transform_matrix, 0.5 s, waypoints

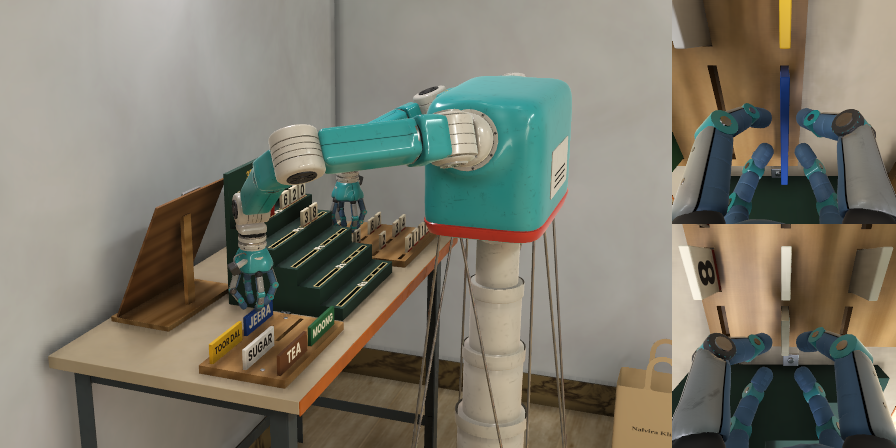R 464 -233 869, 0 0 -100, -72 69 0, 32, tips 0 -23 123, 23 0 123, 0 23 123, -24 0 124. L 456 333 858, 0 0 -100, 70 72 0, 33, tips 0 23 123, 23 0 123, 0 -23 123, -23 0 123. Base. Camera -454 2049 1618, 37 -88 -29, -92 -38 -1
right matrix: -0.695 -0.719 -0.004 0.464 -0.719 0.695 -0.001 -0.233 0.004 0.002 -1.000 0.869; gripper: 0.032; thumb: 0.000 -0.023 0.123; index: 0.023 0.000 0.123; middle: 0.000 0.023 0.123; ring: -0.024 0.000 0.124
left matrix: -0.716 0.698 0.002 0.456 0.698 0.716 -0.002 0.333 -0.003 0.000 -1.000 0.858; gripper: 0.033; thumb: 0.000 0.023 0.123; index: 0.023 0.000 0.123; middle: 0.000 -0.023 0.123; ring: -0.023 0.000 0.123
base: 0.000 0.000 0.000

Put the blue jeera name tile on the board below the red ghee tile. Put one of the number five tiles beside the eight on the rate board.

right matrix: -0.691 -0.723 0.002 0.463 -0.723 0.691 0.004 -0.237 -0.004 0.002 -1.000 0.855; gripper: 0.030; thumb: 0.000 -0.020 0.123; index: 0.021 0.000 0.123; middle: 0.000 0.020 0.123; ring: -0.021 0.000 0.123
left matrix: -0.716 0.699 -0.004 0.456 0.699 0.716 0.002 0.333 0.004 -0.001 -1.000 0.854; gripper: 0.030; thumb: 0.000 0.020 0.123; index: 0.021 0.000 0.123; middle: 0.000 -0.020 0.123; ring: -0.021 0.000 0.123
base: 0.000 0.000 -0.001
